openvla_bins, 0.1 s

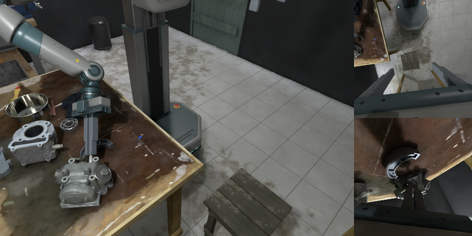R -273 106 726, 7 98 -19, 89 -14 -43, 4. L 255 -323 633, -1 75 67, 76 -43 49, 128. Camera 633, 1 -75 -67

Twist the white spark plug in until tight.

128 128 128 128 127 128 0 128 128 128 128 128 128 255
